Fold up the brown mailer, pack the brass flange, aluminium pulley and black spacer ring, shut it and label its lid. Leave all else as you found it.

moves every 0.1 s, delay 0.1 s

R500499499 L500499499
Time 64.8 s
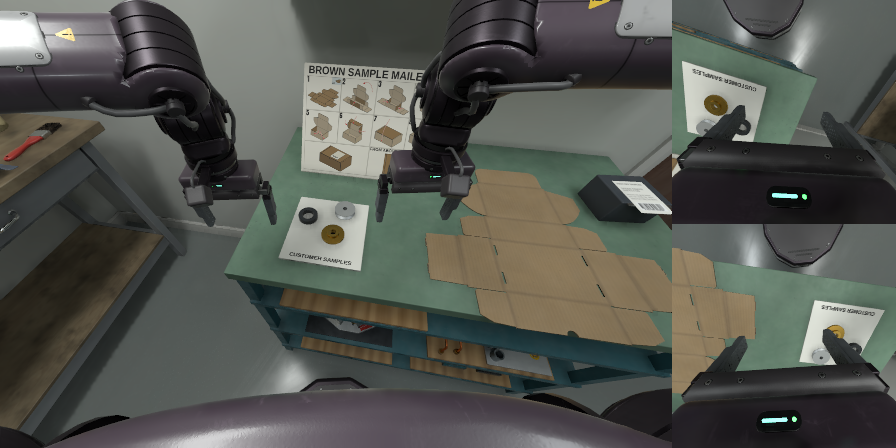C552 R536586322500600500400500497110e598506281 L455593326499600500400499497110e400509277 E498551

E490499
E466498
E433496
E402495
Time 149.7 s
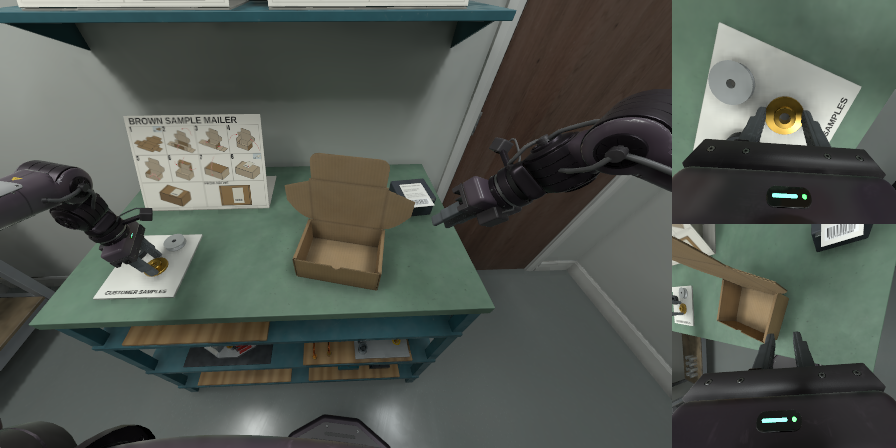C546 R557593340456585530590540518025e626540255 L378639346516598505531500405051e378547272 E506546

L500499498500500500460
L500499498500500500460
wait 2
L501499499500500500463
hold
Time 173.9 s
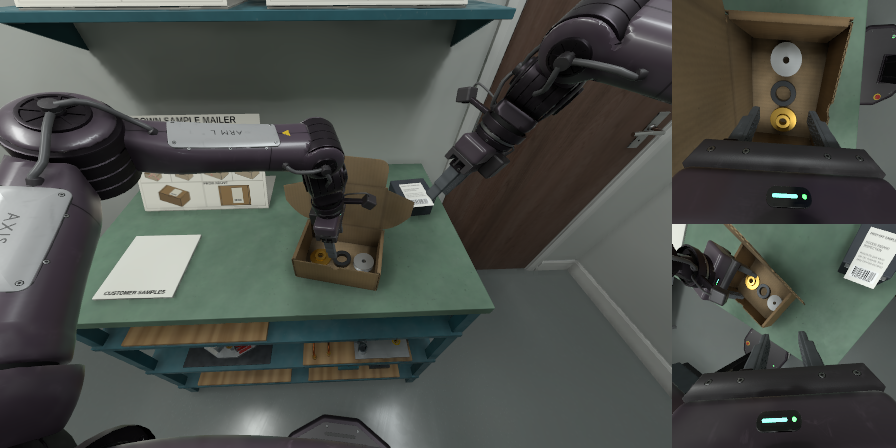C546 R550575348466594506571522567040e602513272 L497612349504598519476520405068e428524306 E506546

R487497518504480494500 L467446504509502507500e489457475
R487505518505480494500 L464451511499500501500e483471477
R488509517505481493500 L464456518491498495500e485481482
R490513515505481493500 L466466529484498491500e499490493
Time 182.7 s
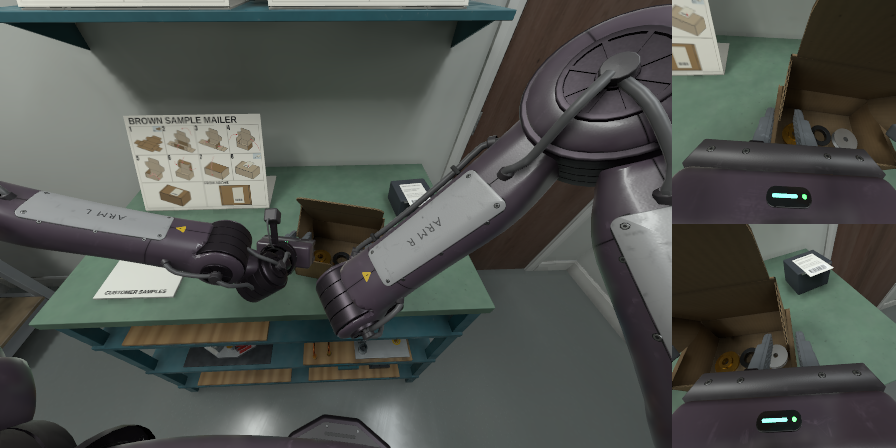C546 R526614340519551584597505475033e550516293 L480614350518550585598496482041e397537295 E506546

L500499499500500500540
L501499499500500500540
L501499499500500500530
hold
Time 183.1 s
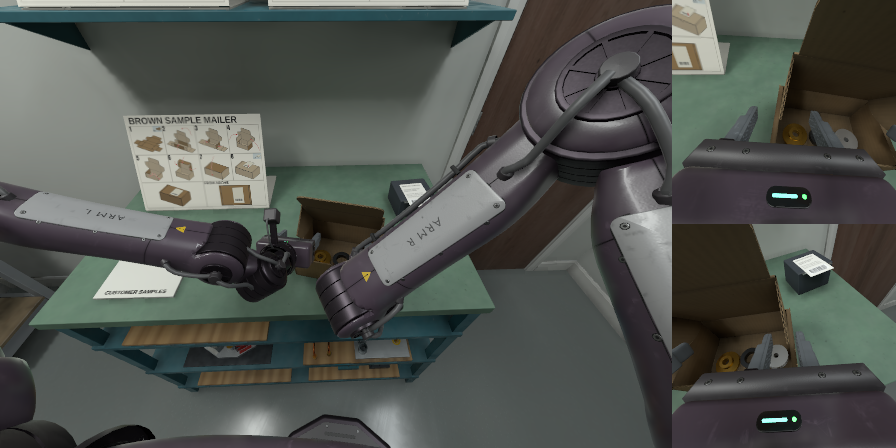C546 R526614340519551584597505475033e550516293 L480614350518550585598496482090e397537295 E506546

hold
R501499498 L501499498
R499493488e491492494 L499493488
R496485475e477479484 L496485474
R504485475e480476481 L491485474499500497500e479504480
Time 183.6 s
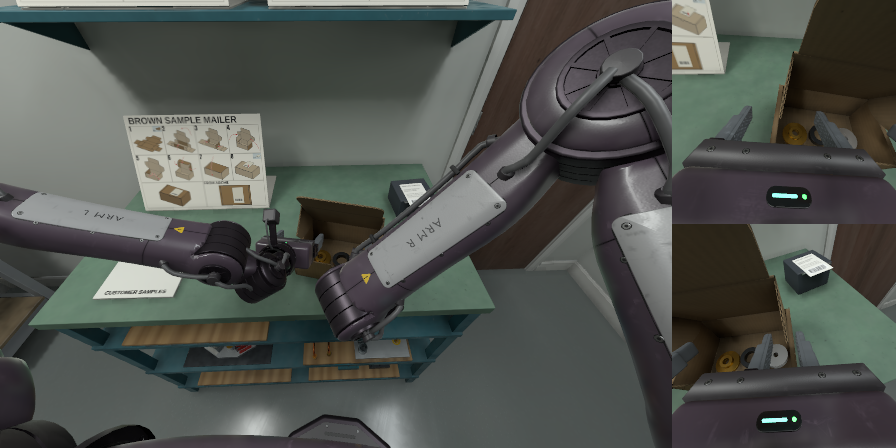C546 R526612336519551584597505475033e544512289 L479612347518550585598496482090e394538292 E506546

R519492487e500483488 L488490487498501492500e469502466
R529498497 L489493497497501488500e466506457
R532499501e529496502 L490493501497502487500
R529500508498496499500e545495501 L492493501496503485500
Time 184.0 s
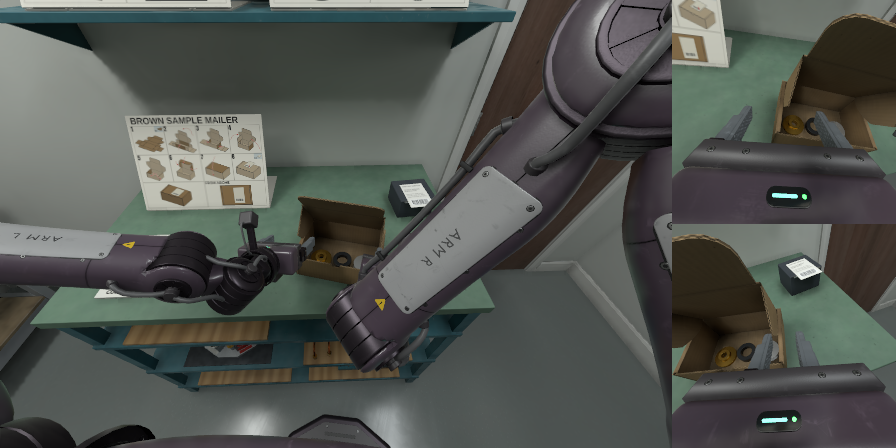C546 R534609332519550584597505475033e550506287 L475608342525551582597482481090e381541276 E506546

R523502514496490499500e561490492 L494491501495503482500e476527454
R520502518495487499500e567487481 L495491500493503480500e482528456
R515502517495487499500e574497478 L494493499493503482500
R508501515496487500500e583517479 L496494500494502485500
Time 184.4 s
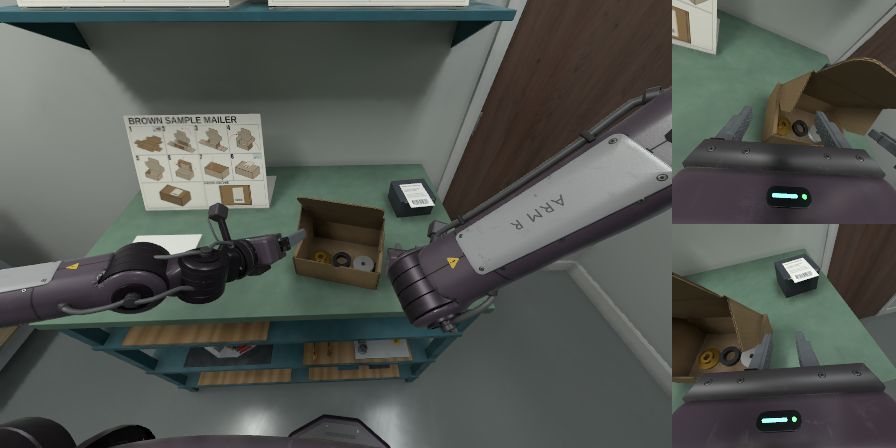C546 R545610340506556583600501491033e578503280 L471605343545548575585452480090e372552257 E506546

R505501514497488500500e582532479 L499494501494502487500
R505501514497488500500e567535478 L500494502493502489500
R504501514497487500500e548530478 L499495501494502489500
R503502517497484499500e538528479 L498493501492503486500
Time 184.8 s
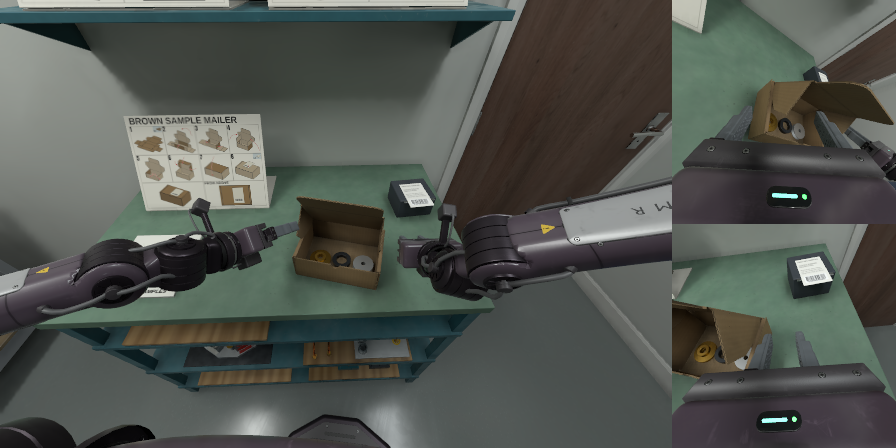C546 R546611345494560580600501507033e606516270 L470602344554547570576437483090e371554251 E506546

R504504525496477499500e534531480 L498490502487504480500
R505505532496471500500e527533485 L499487505482505476500
R505507536498468501500e516533497 L501487506479507475500
R502508537499468502500e505532510 L502487506477508475500
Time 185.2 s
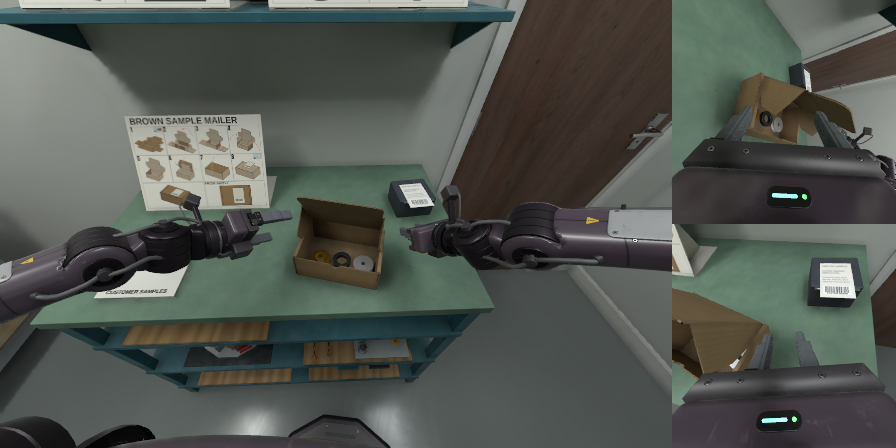C546 R548613360463564567588501547033e618530265 L469598346575540553547412499090e371554251 E506546

R497511535500468502500e495532522 L502486506476509476500
R489514531502467503500e486534532 L501486505475510478500e505492525
R480516524503467505500e478537536 L502486504473510481500e506494528
R474519517504469507500e469537539 L503487503472511482500
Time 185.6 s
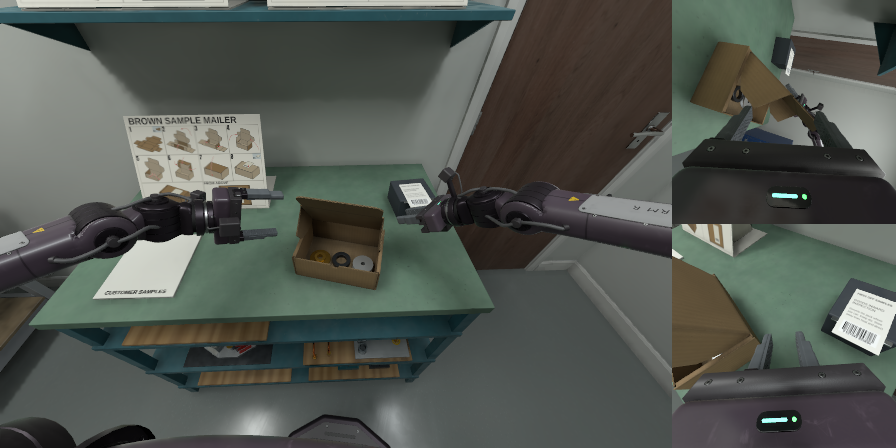C546 R546619373436561546560503580033e613544276 L470592349590529531521406527090e373551260 E506546

R469520511505470508500 L503485504472512484500
R465521504506474507500 L504486504472513486500
R459522494504485505500 L505486503471514488500
R461521488 L507487502471515490500
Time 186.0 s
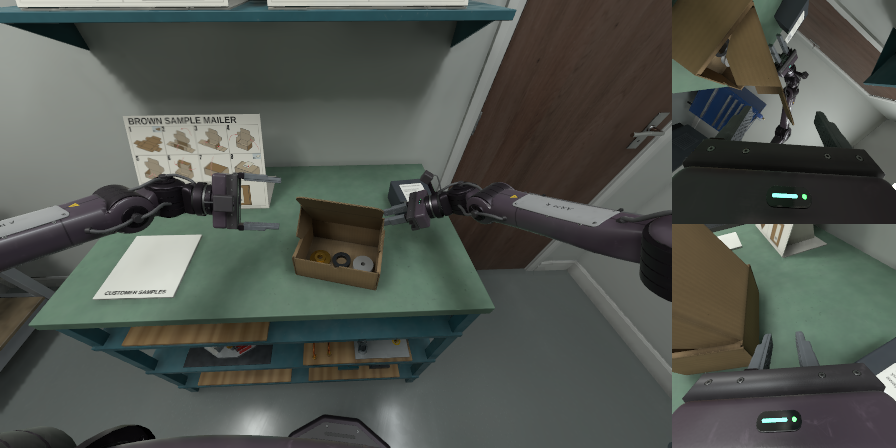C546 R532628377416551519523501597033e598558289 L472587351599515503509423563090e378551273 E506546

R478511490 L512486500472516492500
L518488499476514494500
R502498499 L522493497486507497500
L523498495496502499500
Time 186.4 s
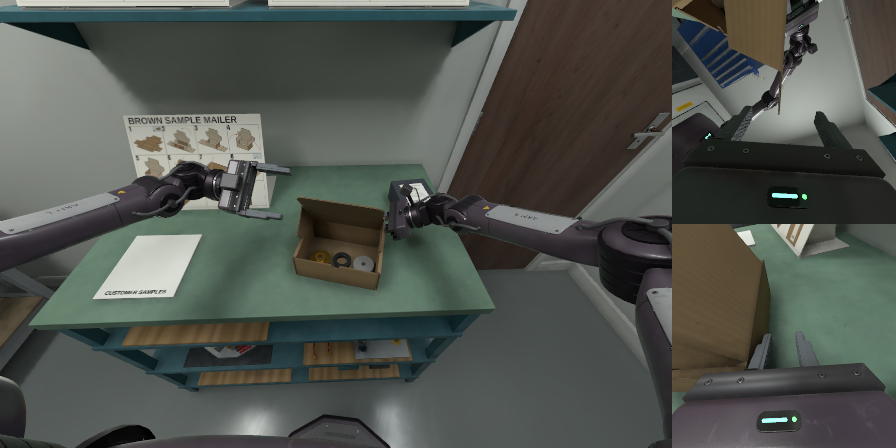C546 R523633374416550518521500598033e597559290 L479582351598501479519452585090e385557284 E506546

L522498493
R500499498 L519499494
L511499496
L504500498
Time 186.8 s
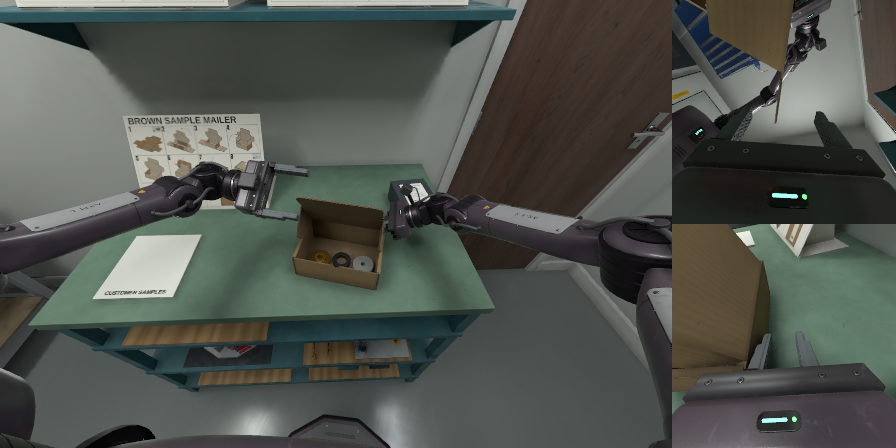C546 R523633374416550519522500598033e597559290 L486581350598500478519452585090e387558286 E506546

hold
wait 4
L500499498
hold
hold
